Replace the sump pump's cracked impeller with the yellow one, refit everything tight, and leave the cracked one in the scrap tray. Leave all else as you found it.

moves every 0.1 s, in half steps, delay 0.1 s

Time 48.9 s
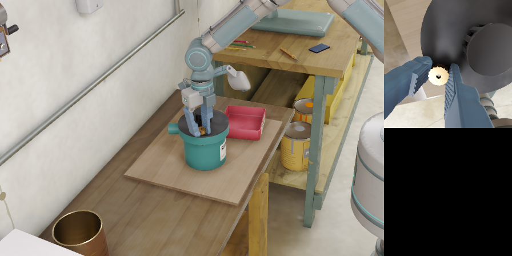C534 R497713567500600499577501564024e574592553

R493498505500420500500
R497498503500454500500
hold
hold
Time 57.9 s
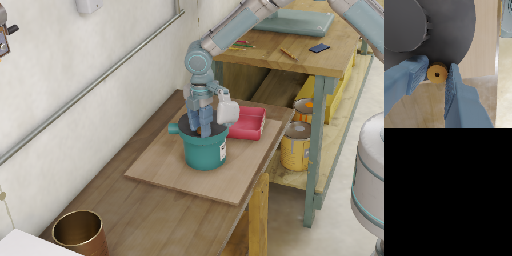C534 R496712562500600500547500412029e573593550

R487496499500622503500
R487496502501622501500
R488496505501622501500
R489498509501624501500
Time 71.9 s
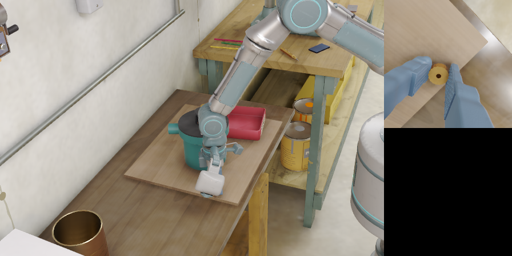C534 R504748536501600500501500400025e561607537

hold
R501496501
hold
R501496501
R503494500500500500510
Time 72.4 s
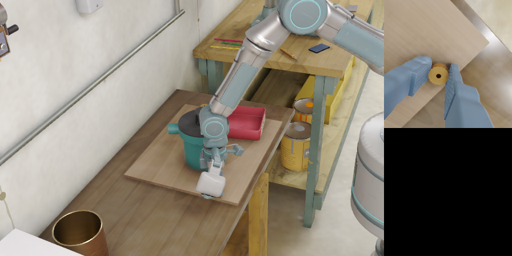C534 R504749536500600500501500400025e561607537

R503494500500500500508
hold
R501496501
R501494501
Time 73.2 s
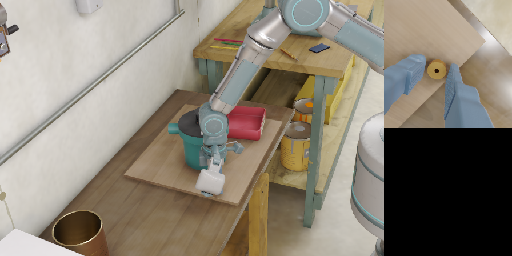C534 R504745535500600500500500400033e562605537

R503406506500566500500
R502398510500586500500
R501398517500596500500
R500404527501598499500
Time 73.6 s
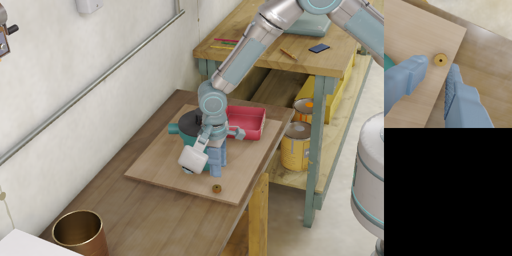C534 R504727536500600500458500409030e571594538

R499412537501598499500
R498420544501598501500
R498430552501598501500
R498440562501598499500
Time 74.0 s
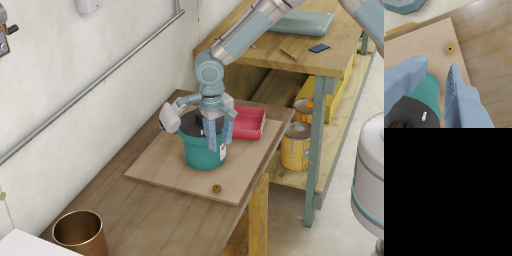C534 R503709543500600500409500459030e579586541

R495452574501598499500
R494462584501596501500
R495474595501596501500
R495484604501594499500
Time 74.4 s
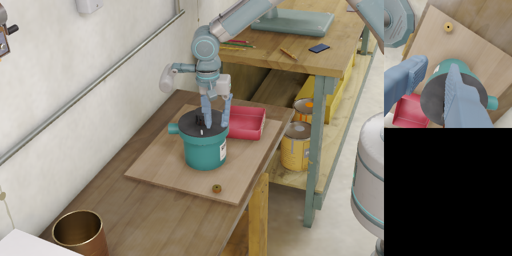C534 R502699558500600500404500528030e583584548

R494496608501592499500
R493500609503592500500
R494504608503592500500
R494504605503592500500
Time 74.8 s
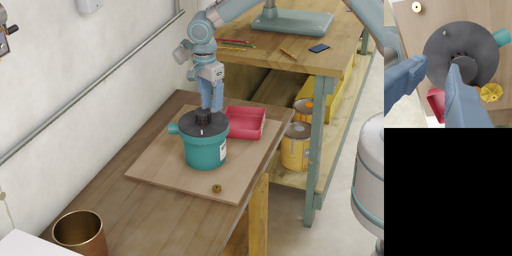C534 R500697580500600499443501582030e581587558

R496510591503584500500
R497512572503572500500
R500516545501552501500
R500516524501534501500
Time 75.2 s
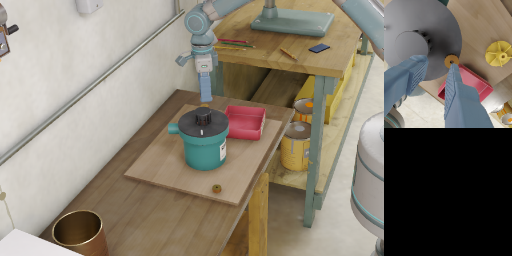C534 R499700599500600500500500600030e578592567

R500508508501516501500
R501502501
R503498500500500500500
hold
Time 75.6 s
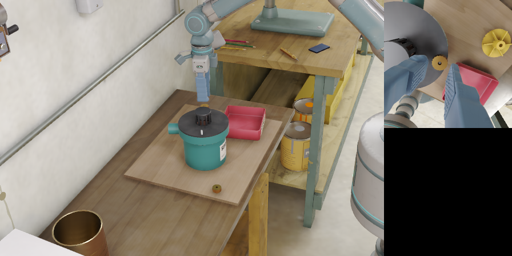C534 R498702602500600500516500599030e577594569

hold
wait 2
R503498497
R501498496
hold
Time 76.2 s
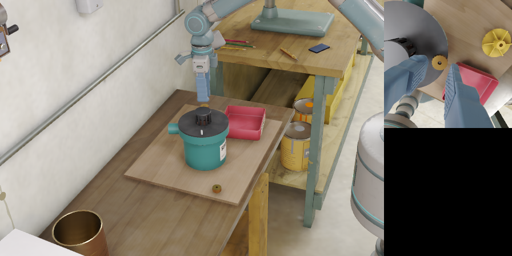C534 R499702602500600500516500599030e577594569

hold
hold
R501514501
R501530501
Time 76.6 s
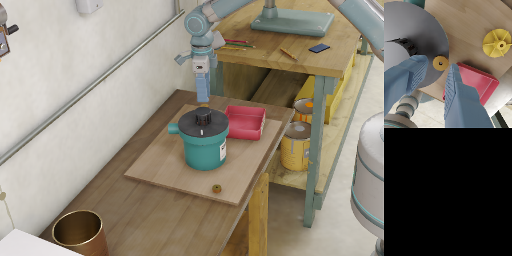C534 R498702602500600500516500599030e577594569

R501540501
R501536501
R504528498
R503520497500500500470
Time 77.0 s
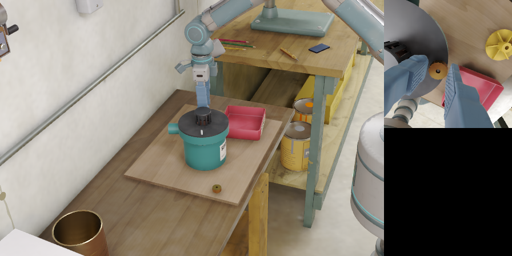C534 R498711602500600500516500599030e574597570

R501508496
R501500496
R501496496501500501500
hold
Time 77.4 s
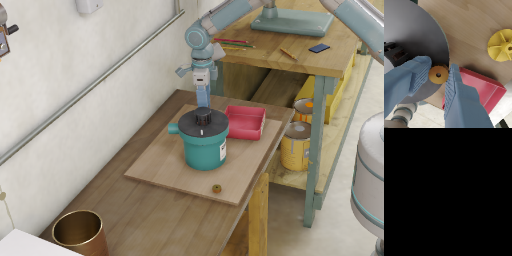C534 R498713602500600500516500599025e573598570

hold
R499496499499470501500
R496496499499438501500
R493496499499408501500
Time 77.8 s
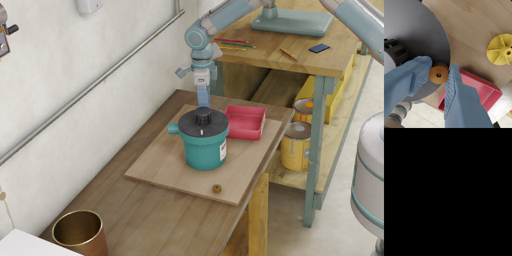C534 R498713602500600501495499600025e573598570

R491496495497390500500
R491496492497380500500
R492496490497376500500
R495496488497376500500
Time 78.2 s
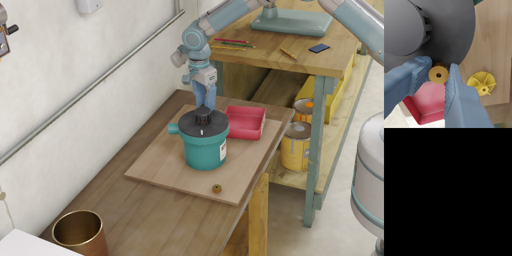C534 R496713601500600501430499572025e572599569

R496496486496378499500
R501496484497378497500
R503496484497378497500
R506496484497378497500
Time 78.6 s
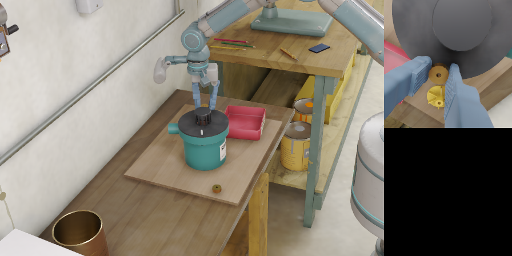C534 R495713598499600501402499480025e572599568

R509496487497378497500
R511496488498378496500
R514496491500378497500
R515496492500378497500
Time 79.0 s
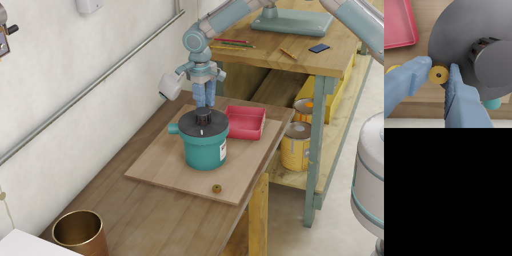C534 R496713596499600500453500412025e573597567

R517496496500376497500
R517496499500376497500
R517496502500378497500
R516496503500378497500
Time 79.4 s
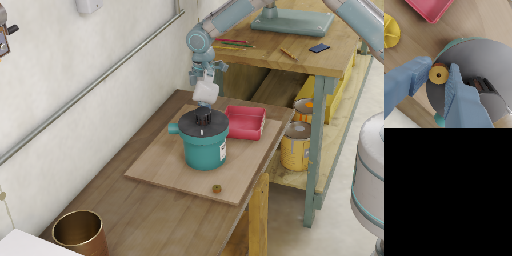C534 R499713596499600500529500404025e574596567

R515496508500378497500
R512496508500378497500
R509496511499378499500
R506496511499378499500
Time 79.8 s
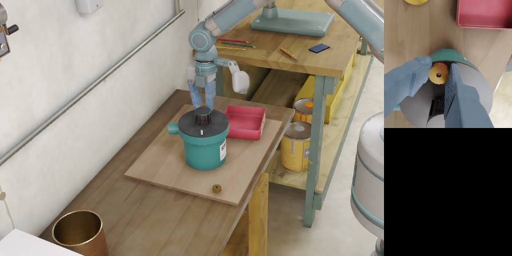C534 R501713598499600500592501461025e575595567

R505496512500376500500
R501496511500376500500
R498496511500380500500
R498496509500398500500
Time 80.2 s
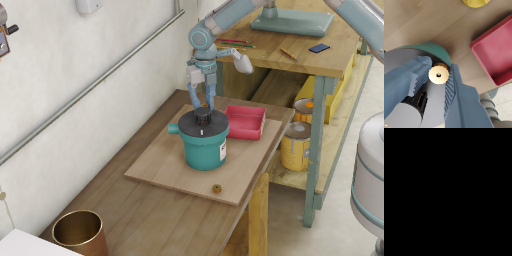C534 R501712600500600500588500547025e575596569

R497496506500420500500
R500496503500454500500
hold
R503496500500498500500
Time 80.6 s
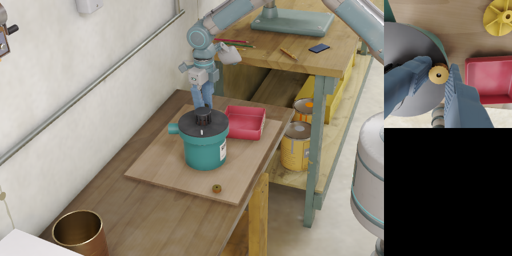C534 R500712601500600500556500583025e574597569

hold
R503496500500500500510
R504496501500500500505
R506496503
hold
R506496503500506500500
R508496500500528500500
R511496497500556500500
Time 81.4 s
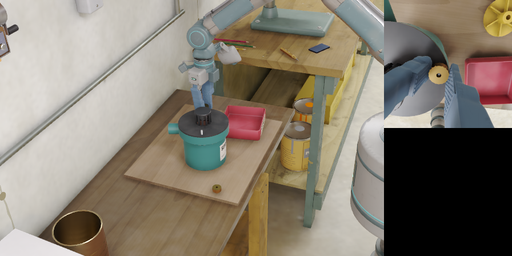C534 R500712601500600500557500582025e574597570

R510498492500586500500
R508498488501606499500
R506498484501614499500
R503498484501614501500
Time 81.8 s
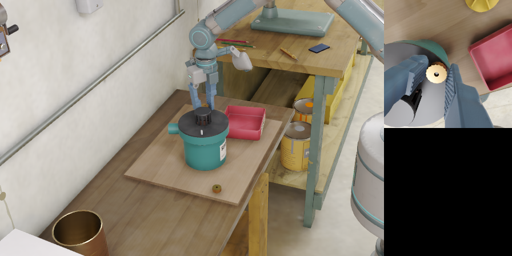C534 R501712600500600500592500539030e575596569

R502498486501616501500
R499496486500616500500
R496498486500616500500
R492498488500614500500
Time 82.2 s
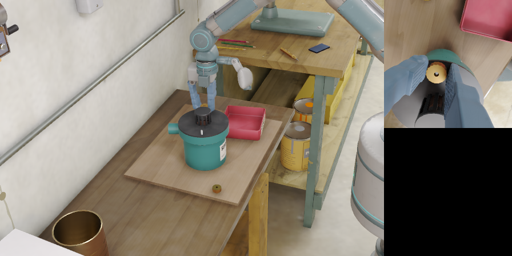C534 R501712597500600500591500458030e576595567

R490498491500614500500
R488496492500616500500
R487498496500616500500
R487498499501616501500
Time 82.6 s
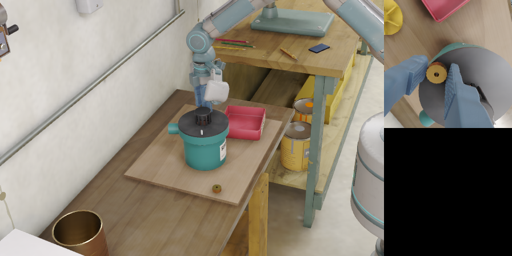C534 R499712595500600500531500405030e574596566

R489498503501614501500
R489496506501614501500
R490498508501616501500
R491498510501616501500
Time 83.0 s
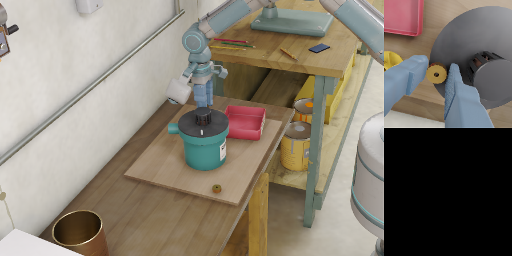C534 R496712595500600500451500413030e572598567

R495498512501616501500
R498498514501614501500
R501498514501614501500
R502496515501616501500
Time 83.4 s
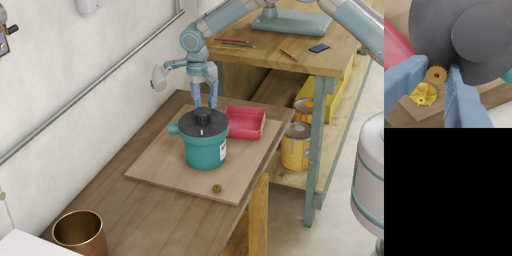C534 R494713598500600500401500488030e571600568

R506496514500616500500
R508498512500612500500
R510498509503596500500
R510498504503574500470
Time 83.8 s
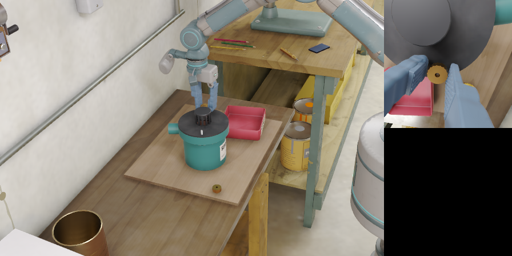C534 R495713601500600499418500557030e571600570

R508496500500542500500
R507498498500516500500
hold
R503496500500494500500
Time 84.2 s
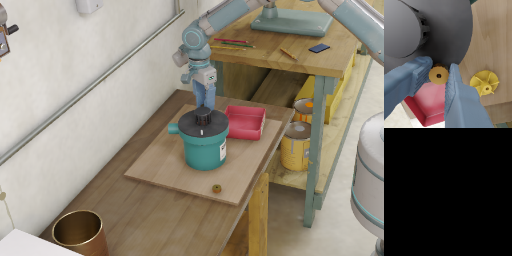C534 R496713601500600500443500582023e572599570

R500496497500472500500
R498496496499444499500
R497496492499414499500
R498496490499394499500
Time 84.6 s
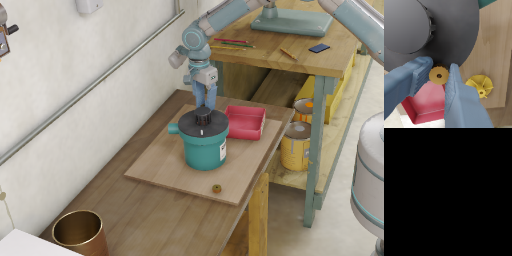C534 R495713601500600500423499564023e572599569

R499496489499386499500
R501496487499386499500
R504496487499386499500
R505496488499384499500
